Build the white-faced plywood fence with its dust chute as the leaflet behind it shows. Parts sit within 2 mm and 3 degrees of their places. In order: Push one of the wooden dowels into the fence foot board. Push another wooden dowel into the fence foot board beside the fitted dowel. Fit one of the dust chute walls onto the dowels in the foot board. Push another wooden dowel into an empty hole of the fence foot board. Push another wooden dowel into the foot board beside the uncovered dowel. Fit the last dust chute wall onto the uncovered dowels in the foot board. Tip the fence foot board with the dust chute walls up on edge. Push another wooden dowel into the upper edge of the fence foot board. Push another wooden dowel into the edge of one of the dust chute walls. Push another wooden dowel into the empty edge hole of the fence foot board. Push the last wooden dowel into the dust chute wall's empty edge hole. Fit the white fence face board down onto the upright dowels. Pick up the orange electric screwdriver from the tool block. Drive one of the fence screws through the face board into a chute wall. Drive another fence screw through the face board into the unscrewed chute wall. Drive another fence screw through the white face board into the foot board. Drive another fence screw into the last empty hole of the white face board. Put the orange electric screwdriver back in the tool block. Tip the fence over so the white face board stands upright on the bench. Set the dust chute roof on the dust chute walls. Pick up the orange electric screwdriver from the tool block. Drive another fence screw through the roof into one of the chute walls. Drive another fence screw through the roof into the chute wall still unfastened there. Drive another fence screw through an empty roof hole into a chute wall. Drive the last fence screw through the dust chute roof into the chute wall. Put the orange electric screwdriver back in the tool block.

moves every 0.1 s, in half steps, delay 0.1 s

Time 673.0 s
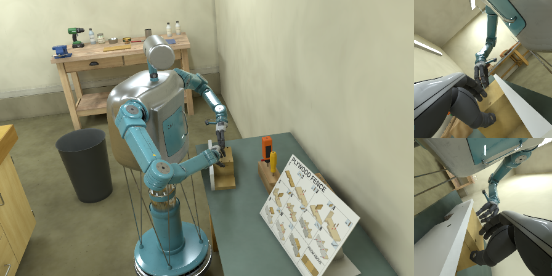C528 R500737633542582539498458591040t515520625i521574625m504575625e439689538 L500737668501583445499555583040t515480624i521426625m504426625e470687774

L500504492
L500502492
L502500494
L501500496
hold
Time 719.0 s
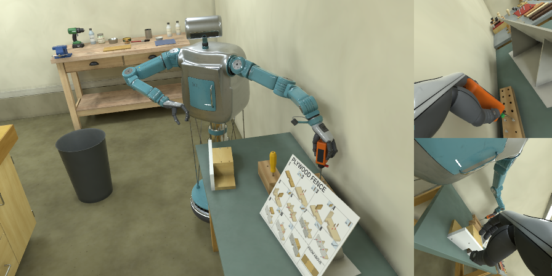C528 R448717712527582449588457478040t515520625i521574625m504575625e369674794 L608711589499600496439502579035t527479624i520427625m503431624e583667682

L502508502
L500504500
L500502500
L500504500
L500504500
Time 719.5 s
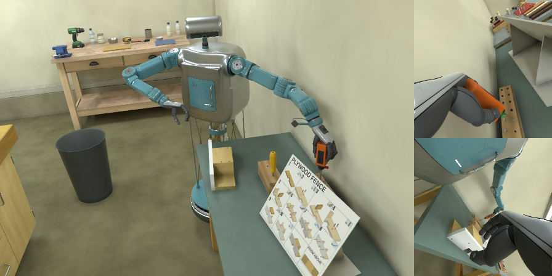C528 R448717712527582449588457478040t515520625i521574625m504575625e369674794 L608713589499600496439502579035t527479624i520427625m503431624e584667683

L500506500e502494502
Le502494502
L500506502
hold
hold
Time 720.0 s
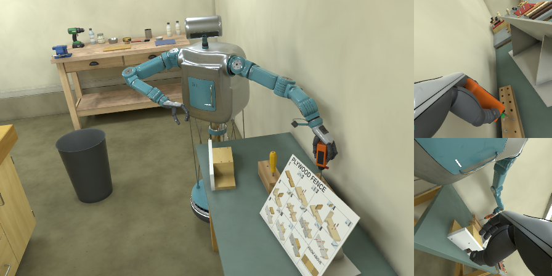C528 R448717712527582449588457478040t515520625i521574625m504575625e369674794 L609713589499600496439503579035t527479624i520427625m503431624e584666683

L498504500
L500498498
L500498500
hold
hold
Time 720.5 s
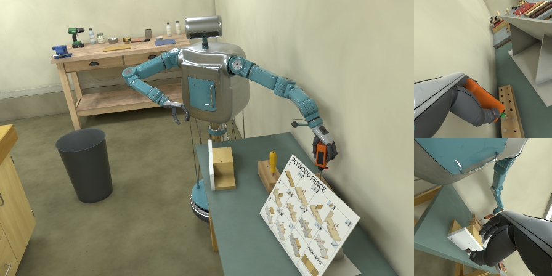C528 R448717712527582449588457478040t515520625i521574625m504575625e369674794 L608714589499600496439502579035t527479624i520427625m503431624e584667683

hold
hold
hold
L500486500
L500474500
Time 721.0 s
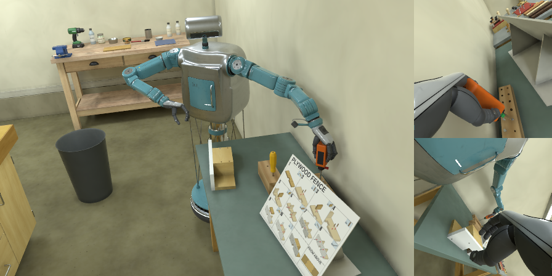C528 R448717712527582449588457478040t515520625i521574625m504575625e369674794 L609714589499600496439502579035t527479624i520427625m503432624e584666683

L500458500
L500446500
L496436502
L486436500
L454446495498502506500
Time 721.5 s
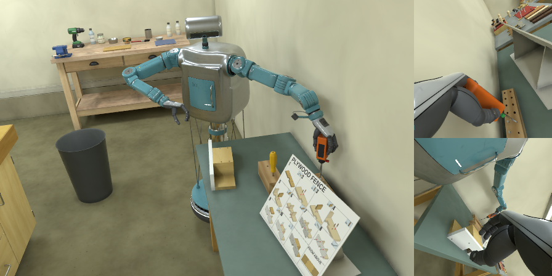C528 R448717712527582449588457478040t515520625i521574625m504575625e369674794 L608703589499600496439502579035t527479624i520427625m503432624e584663682

L418460493496506510500
L400466494496508512500
L396464496496508512500
L396462500494508514500
L398462504494510514500
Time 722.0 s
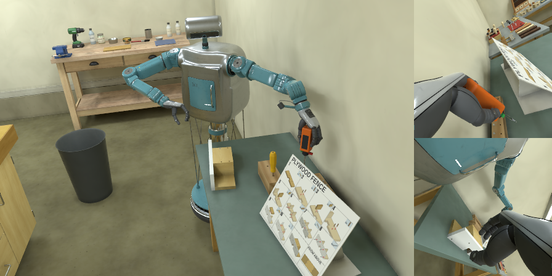C528 R448717712527582449588457478040t515520625i521574625m504575625e369674794 L588692587491599493442500582035t527479624i520427625m503432624e583663682

L400462508494510514500
L400458510494510514500
L402454518496512514500
L408448524496514514500
L413442530494516512500
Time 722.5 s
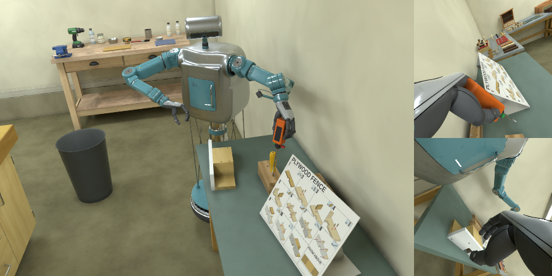C528 R448717712527582449588457478040t515520625i521574625m504575625e369674794 L561681590478597489450499587035t527479624i520427625m503432624e581664680

L419436537494516508500
L423432541496518506500
L425430541498518504500
L429424539498522496500
L431422535500524488500
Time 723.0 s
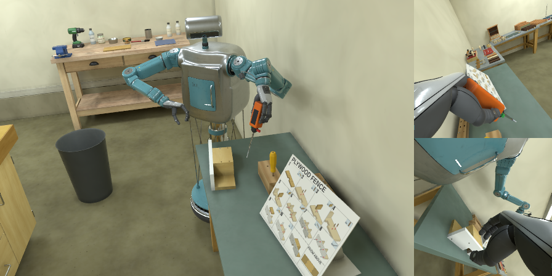C528 R448717712527582449588457478040t515520625i521574625m504575625e369674794 L539664599470595489464500593035t527479624i520427625m503432624e576664676

L436426527502526480500
L440432517502528474500
L450440509503528468500
L460450503505526468500
L478468502502516480500
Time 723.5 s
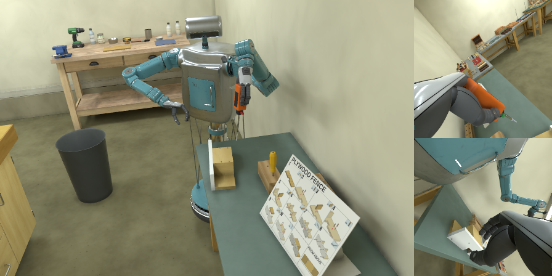C528 R448717712527582449588457478040t515520625i521574625m504575625e369674794 L523647605488599496488503599035t527479624i520427625m503432624e558654667

hold
hold
hold
L498498500
hold
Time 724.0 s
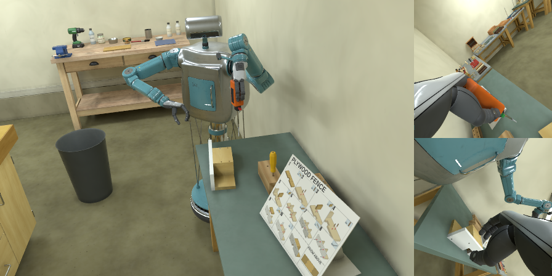C528 R448717712527582449588457478040t515520625i521574625m504575625e369674794 L521643606497600497495503600035t527479624i520427625m503432624e553650666

hold
hold
hold
L498500500 B500500505
B500501518
B499502535
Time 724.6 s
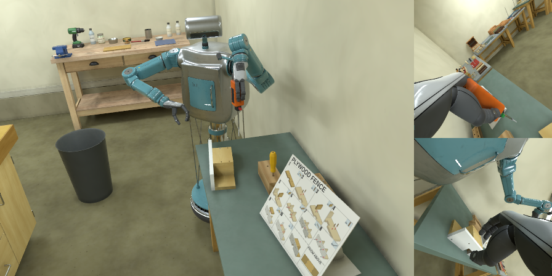C528 R449717712527582449588457479040t515520625i521574625m504575625e369674794 L522643606497600497494503600035t527479624i520427625m503432624e554650666

L504498500 B498502550
B498503558
B499503558
B499502551
B499501537
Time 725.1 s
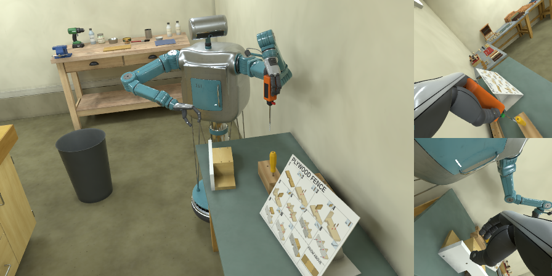C528 R467717704537582456590457497040t515520625i521574625m504575625e371674770 L560643615497600496474503596035t527479624i520427625m503432624e577650679

B499501519
hold
hold
hold
hold
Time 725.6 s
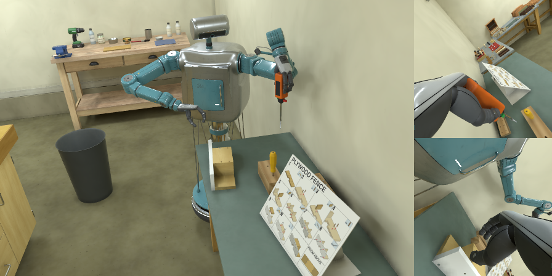C528 R471717702539582457590457501040t515520625i521574625m504575625e373674761 L569643618497600496469503595035t527479624i520427625m503432624e585650685

hold
L477512506500514500500
L453528511500530500500e521518512
L439538516500542500500
L434542519500548500500
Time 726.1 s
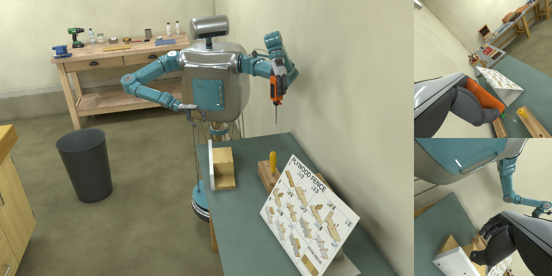C528 R471717702539582457590457501040t515520625i521574625m504575625e373674761 L562647619497600496483503598035t527479624i520427625m503432624e586652686

L428544519500550500500
L428546519499548502500
L428546519499548502500
L428544519500550500500i499516496m501506497
L428544519500550500500
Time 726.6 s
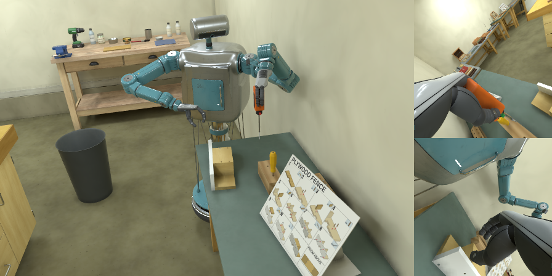C528 R472717702539582457590457501040t515520625i521574625m504575625e373674761 L544660625496600497527504596035t527479624i520427625m503432624e589661687

L428544519499548502500
L428544519499548502500
L429546517500550500500
L429546517500550500500
L429546517500548500500
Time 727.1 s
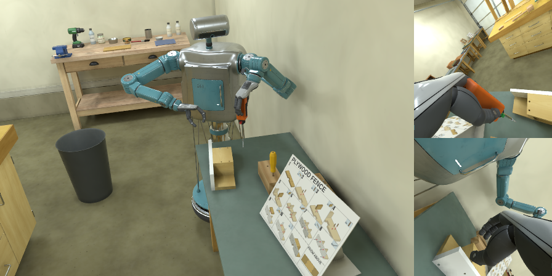C528 R472717702539582457590457501040t515520625i521574625m504575625e373674761 L524672629495600499567504574034t527479624i519427625m504432624e585669686

L430544517500546500500
L437544517500544500500
L460540509499528502500
L484534504
L498522501500502500500
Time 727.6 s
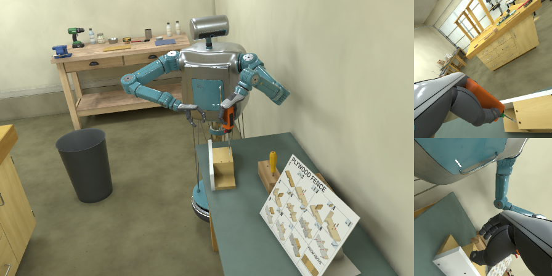C528 R471717702539582457590457501040t515520625i521574625m504575625e373674761 L510684633495600500588504547034t527479624i519427625m504432624e577675684

L501512502
L499504502
L500500500
hold
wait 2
L498504499
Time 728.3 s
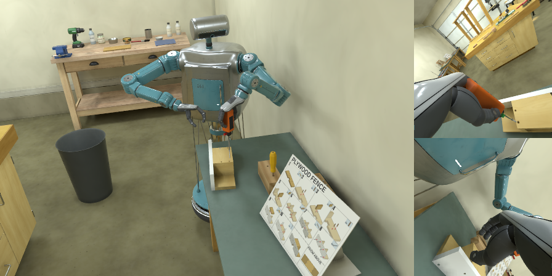C528 R472717702539582457590457501040t515520625i521574625m504575625e373674761 L510687633495600500588504547034t527479624i519427625m504432624e577677685

L496510499502500501500
L496514499
L496512499
L498508499
L500506500
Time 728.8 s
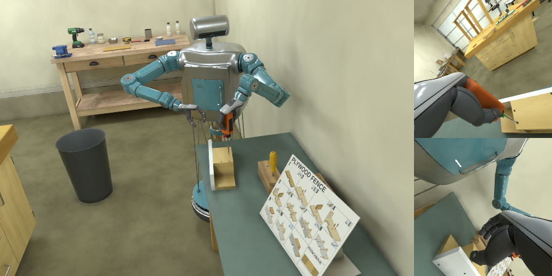C528 R472717702539582457590457501040t515520625i521574625m504575625e373674761 L509690633495600501588504547034t527479624i519427625m504432624e577678685

L502506501
L502508501
L500512500m500505498
L499518502
L499520502
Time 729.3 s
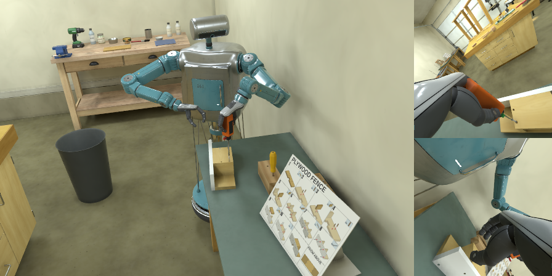C528 R472717702539582457590457501040t515520625i521574625m504575625e373674761 L509693633495600501588504547034t527479624i519427625m503432624e577680686

L500518500
L500514500
L502510501
L501510502
L502516501502500499500
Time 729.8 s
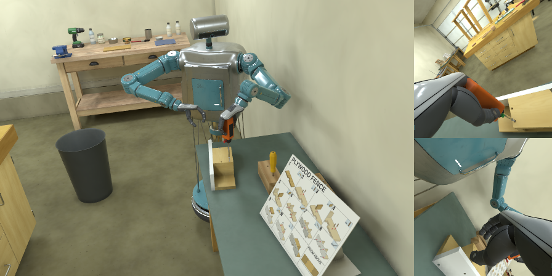C528 R471717703539582457590457501040t515520625i521574625m504575625e373674761 L509697633495600501588504547034t527479624i519427625m503432624e578682687

L502520501
L502524501
hold
L502524501
hold
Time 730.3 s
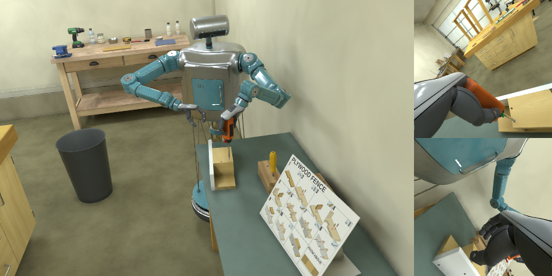C528 R472717703539582457590457501040t515520625i521574625m504575625e373674761 L509697633494600501588504547034t528479624i519428625m503432624e578682687

Lt490478494i501516496m501503499
hold
Lt491476494i501517496m501504499
L502522501501500498500t496462486i500526492m501509497
Lt498453479i500532488m501513496
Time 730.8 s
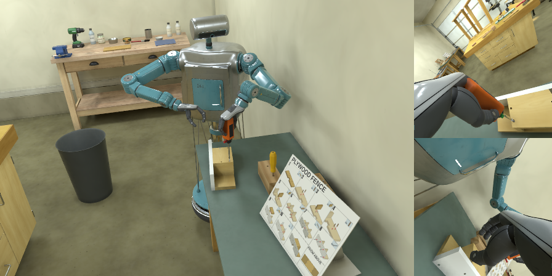C528 R471717703539582457590457501040t515520625i521574625m504575625e373674761 L509698633494600502588504547035t525479624i520428625m504431624e578682687

L502522499t499453478i500533487m501513495
L501524498
Lm500514495
L499524502
Lt502452477i487532487
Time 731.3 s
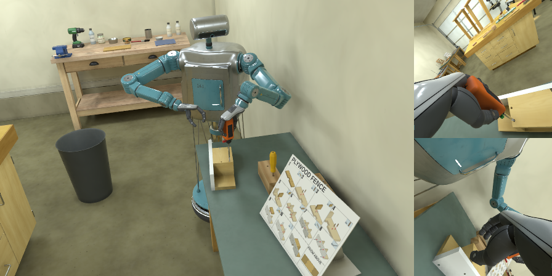C528 R472717703539582457590457501040t515520625i521574625m504575625e373674761 L509698633494600501588504548035t524480624i533430625m505430624e579682688

L500524500
L500526500t503452477i490533486
hold
L502526499t493454479i498533487
L502526501
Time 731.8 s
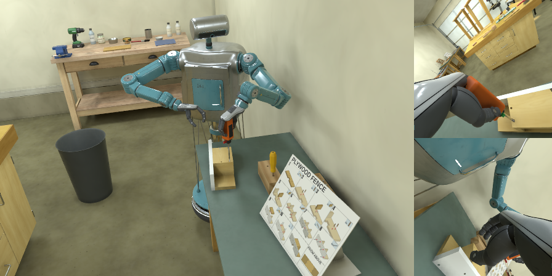C528 R471717703539582457590457501040t515520625i521574625m504575625e373674761 L509699633494600501588505548033t529478623i524428625m503433624e579683688

hold
L502526501
L502528501
hold
L502528501
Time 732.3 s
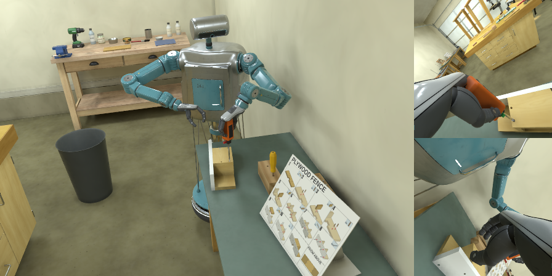C528 R472717703539582457590457501040t515520625i521574625m504575625e373674761 L509699633494600501588505548033t528478623i526428625m504433624e579683688

L500528500
hold
L501530502
hold
L502530501
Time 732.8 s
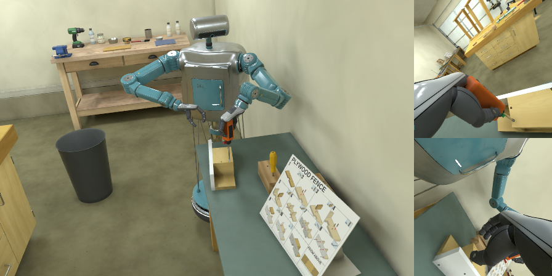C528 R471717703539582457590457501040t515520625i521574625m504575625e373674761 L509699633494600501587505548033t528478623i526428625m504433624e579683688

hold
L500530500
hold
L501532502
hold
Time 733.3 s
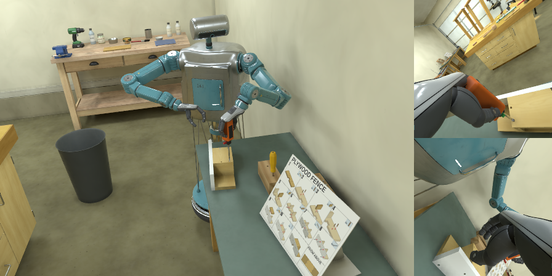C528 R472717703539582457590457501040t515520625i521574625m504575625e373674761 L509700633494600501587505548033t528478623i526428625m504433624e579683688

L502532501
hold
hold
hold
hold
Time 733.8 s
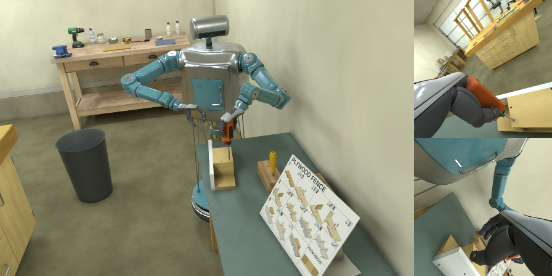C528 R471717703539582457590457501040t515520625i521574625m504575625e373674761 L509700633494600501587505548033t528478623i526428625m504433624e579683688

L501532502
hold
L502532501
L500532500
L500532500
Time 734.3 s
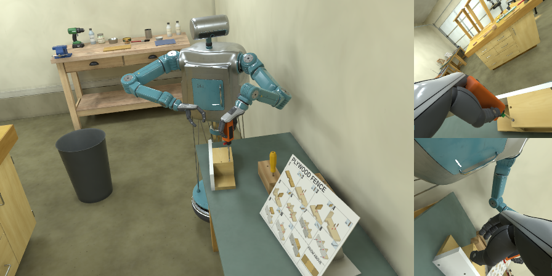C528 R471717703539582457590457501040t515520625i521574625m504575625e373674761 L509701633494600500587505549033t528478623i526428625m504433624e579684688

L502534501
hold
hold
L500534500
hold
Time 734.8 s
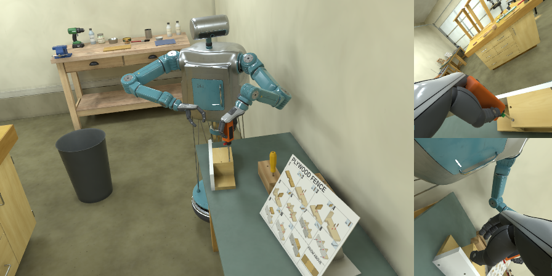C528 R471717703539582457590457501040t515520625i521574625m504575625e373674761 L509701633494600501587505549033t528478623i526428625m504433624e579684688

L501534502
hold
L502534501
L500534500
hold
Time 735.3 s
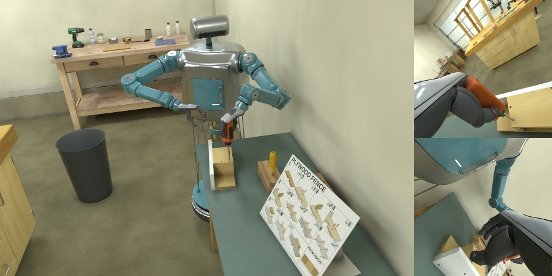C528 R472717703539582457590457501040t515520625i521574625m504575625e373674761 L509701633494600501587505549033t529478623i526428625m504433624e579684689

L501534502
L501534502
hold
L500534500
L500536500
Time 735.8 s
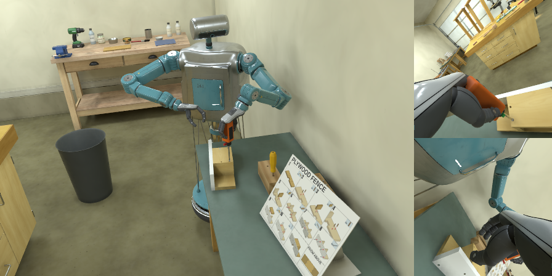C528 R472717703539582457590457501040t515520625i521574625m504575625e373674761 L509702633494600500587505549033t529478623i526428625m504433624e580684689

hold
hold
hold
L501536502
hold
